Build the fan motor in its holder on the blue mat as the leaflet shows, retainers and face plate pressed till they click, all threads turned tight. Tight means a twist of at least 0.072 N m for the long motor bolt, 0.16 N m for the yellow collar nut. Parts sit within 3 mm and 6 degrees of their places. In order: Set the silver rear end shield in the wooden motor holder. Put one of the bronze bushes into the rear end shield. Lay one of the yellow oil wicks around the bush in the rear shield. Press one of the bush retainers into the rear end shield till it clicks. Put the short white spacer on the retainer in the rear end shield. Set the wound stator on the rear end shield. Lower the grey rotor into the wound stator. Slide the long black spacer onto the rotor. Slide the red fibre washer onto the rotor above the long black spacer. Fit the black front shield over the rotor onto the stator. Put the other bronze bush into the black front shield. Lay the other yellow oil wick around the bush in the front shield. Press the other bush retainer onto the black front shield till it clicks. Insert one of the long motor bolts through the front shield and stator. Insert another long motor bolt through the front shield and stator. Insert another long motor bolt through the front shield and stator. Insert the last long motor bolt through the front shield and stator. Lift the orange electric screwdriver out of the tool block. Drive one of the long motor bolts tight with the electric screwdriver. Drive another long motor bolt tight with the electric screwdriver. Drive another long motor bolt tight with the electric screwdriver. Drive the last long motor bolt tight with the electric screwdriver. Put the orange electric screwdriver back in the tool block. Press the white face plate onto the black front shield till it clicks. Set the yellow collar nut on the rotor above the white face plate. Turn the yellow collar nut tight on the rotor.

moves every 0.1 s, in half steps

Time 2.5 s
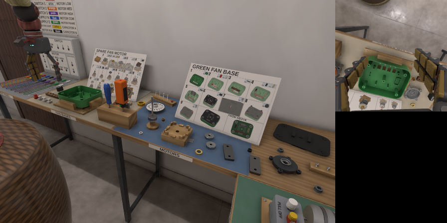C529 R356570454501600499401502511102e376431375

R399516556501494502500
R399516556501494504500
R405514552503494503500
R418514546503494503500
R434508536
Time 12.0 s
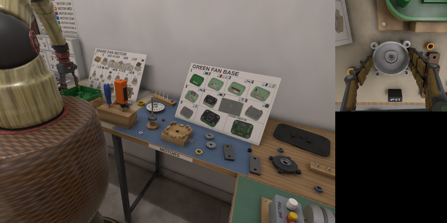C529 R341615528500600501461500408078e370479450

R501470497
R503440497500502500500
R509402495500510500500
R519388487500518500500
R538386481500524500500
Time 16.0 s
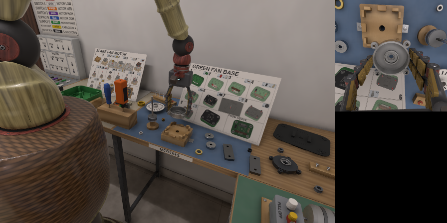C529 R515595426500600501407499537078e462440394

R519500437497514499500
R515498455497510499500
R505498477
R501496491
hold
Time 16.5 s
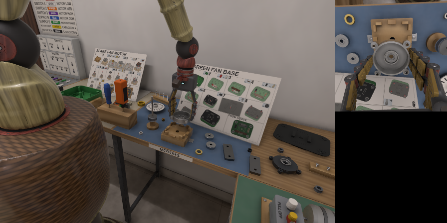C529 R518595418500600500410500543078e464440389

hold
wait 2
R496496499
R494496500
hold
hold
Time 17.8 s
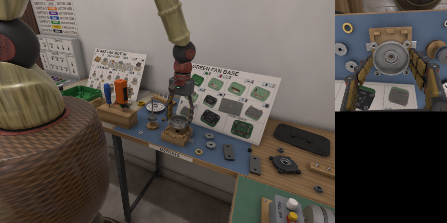C529 R514599413500600500410500544078e465440388

R495522491
R497514499
hold
hold
hold
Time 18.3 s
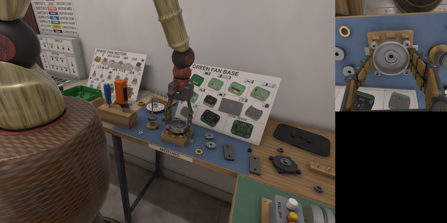C529 R514603412500600500410500544078e467443388

hold
R497498499
R497502499
R497506499
R499506498
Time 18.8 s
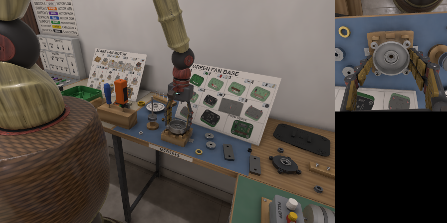C529 R514603412500600500410500544078e467443389

R499506498
R497506499
R496506499
R497506499
R497508499
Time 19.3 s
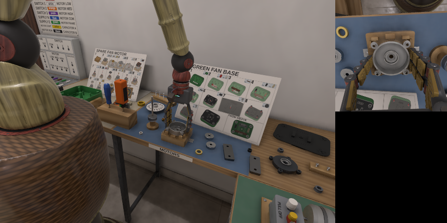C529 R514606412500600500410500544078e468445389

R499506498
R497504499
R497496499
hold
hold
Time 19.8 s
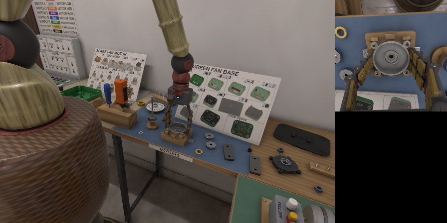C529 R514607412500600500410500544078e469446389

hold
hold
hold
R498494501500500500516
hold
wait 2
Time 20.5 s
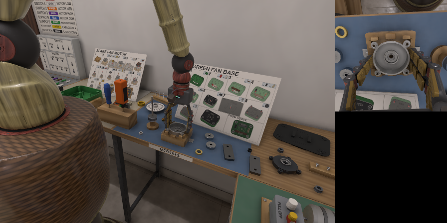C529 R514607412500600500410500544083e469446390

hold
hold
hold
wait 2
R496470501500502500460
R493446511500506500460
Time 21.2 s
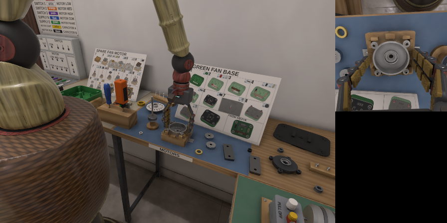C529 R514606412499600500410500544094e468445389

R480436542501512497460
R465448574500518500500
R455466601500522500500
R453480608501522502460
R441490603501522502460
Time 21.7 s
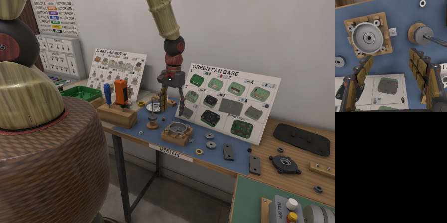C529 R506595431501600500418501557076e458439396

R432492594503522501460
R416492584503522501465
R406490573503522501500
R397490563501522502500
R392494554501522502500
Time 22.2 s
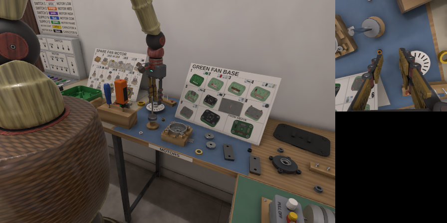C529 R485593452501600499431501572032e446437406

R389494547503522501500
R388492543503522501500
R387492539501522502500
R387492539501522502500
R387492539501522502500
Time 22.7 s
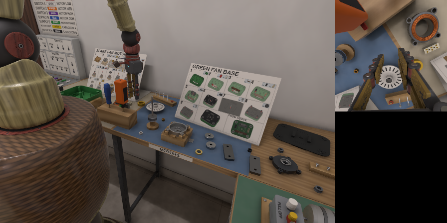C529 R457592464501600499446501584032e431435411

R387492539503522501500
R388492539503522503500
R388492537501522504500
R388492539501522504500
R388492539501522502500
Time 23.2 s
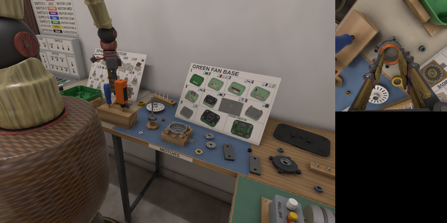C529 R431591473501600500462501592032e416434415

R388492539501522502500
R388492539501522502500
R388492539501522504500
R388494539501522504500
R389492541501522504500
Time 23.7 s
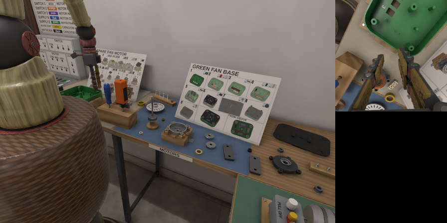C529 R402589483501600500480501598032e402436420

R389492541501522502500
R388492539501522502500
R388492539501522502500
R388490539501522502500
R388492539501522502500
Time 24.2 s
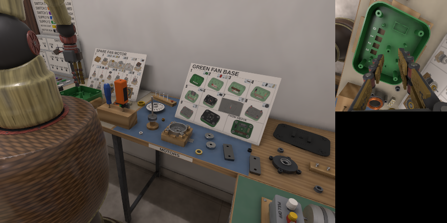C529 R371588494501600499501501600032e388441425

R389498541503522503500
R390508538503522503500
R396526536501522502500
R406544533501520502500
R432562522501518502500
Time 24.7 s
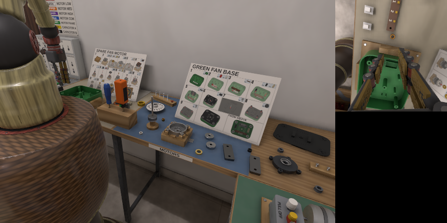C529 R343593504501600499520500598032e373452433

R458566514503516503500
R483558506503514501500
R494544502503510501500
R499522498
hold
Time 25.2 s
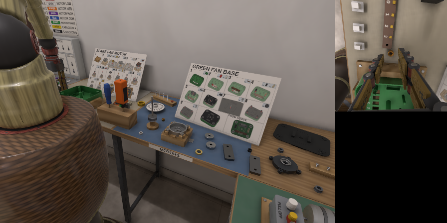C529 R337607507501600500530500595032e368462438

R501496497501500502500
hold
hold
R501514497
R503530497
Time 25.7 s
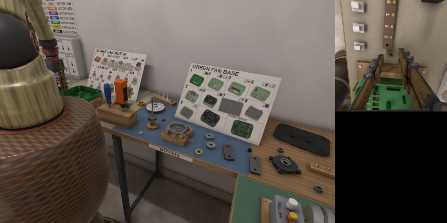C529 R337607507500600500530500595032e368463438

R503538495
R502530499
R501520497
R503508497
hold
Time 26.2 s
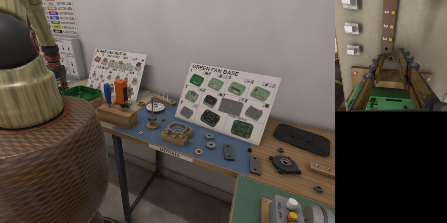C529 R337615507500600500530500595032e367468441

hold
hold
R501498497500500500477
hold
hold
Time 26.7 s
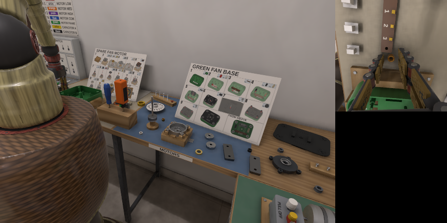C529 R338615506500600500530500595032e367468441

hold
hold
hold
hold
R499496498500500500494
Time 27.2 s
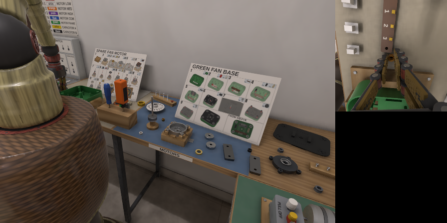C529 R338615506500600500530500595013e367468441

hold
hold
hold
hold
hold
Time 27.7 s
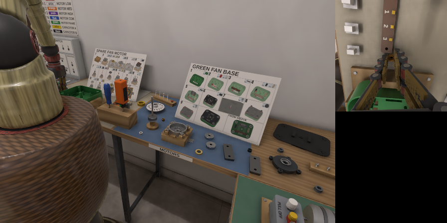C529 R337615507500600500530500595012e367468441

R501496497500500500504
hold
hold
hold
hold
R504494494
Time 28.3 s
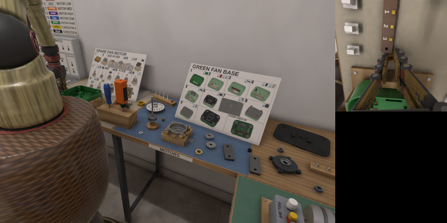C529 R338615507500600500530500595012e367468441

hold
hold
hold
hold
R501470497
R503440497502498499500
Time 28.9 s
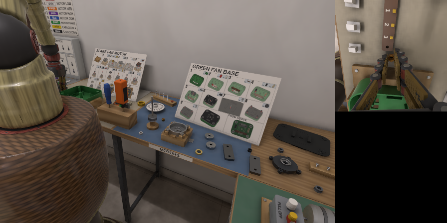C529 R338612506500600500530500595012e367467440

R508406498503490501500
R518394490500484500500
R537392484498480501500
R556402478497480499500
R579426470497478499500
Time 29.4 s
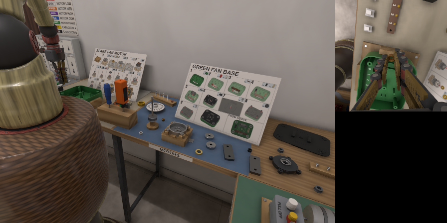C529 R346588503500600501516499599012e375449430

R596448464497478499500
R606474459497478499500
R611488459499480498500
R612500457499478498500
R610502458499478498500
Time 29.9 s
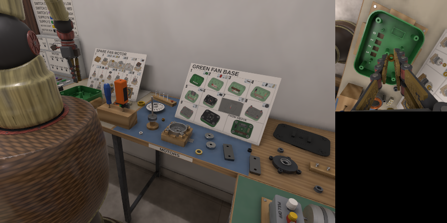C529 R373584494499600500496500600012e389438423

R610506456499478498500
R610504458499480498500
R612504457499480498500
R611504459499478498500
R610504458499478498500
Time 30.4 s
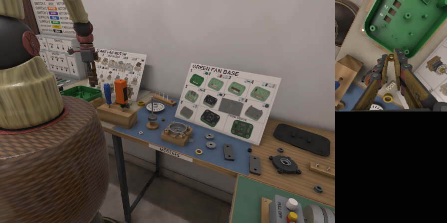C529 R401586484499600500478500598012e402434418

R610504458499478498500
R612504457499480498500
R611504459499480498500
R610504458499478498500
R610504458501478497500
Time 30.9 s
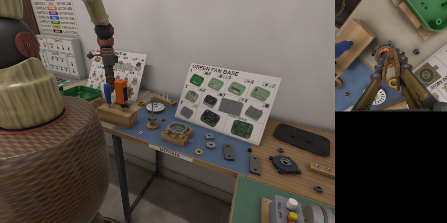C529 R426587474499600500462500593012e416433413

R610504458501478497500
R610504458499480498500
R610506458499480498500
R613506459499480498500
R613504459499478498500
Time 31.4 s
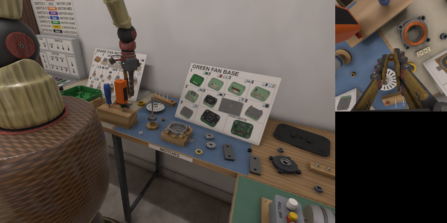C529 R457589463499600500444499583012e430433409

R611504459499478498500
R610504458499478496500
R610504456499480496500
R608504452499480498500
R605504447499480498500
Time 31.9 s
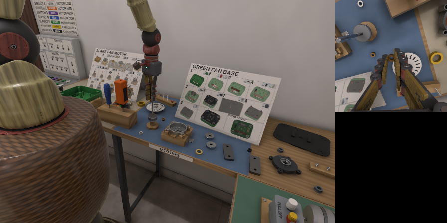C529 R484591452499600500430499571012e444436405

R597506437499478498500
R592504428501478496500
R580504417501478497500
R569504408499480498500
R556506400497480499500
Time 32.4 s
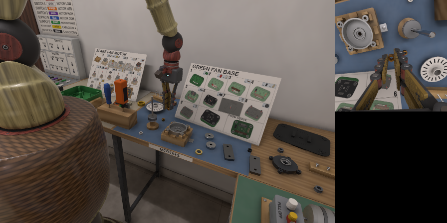C529 R505593432499600501418499557012e456438396

R546506397497480497500
R535510407499482498500
R528516424499484498500
R521522447497488499500
R513524468497492499500
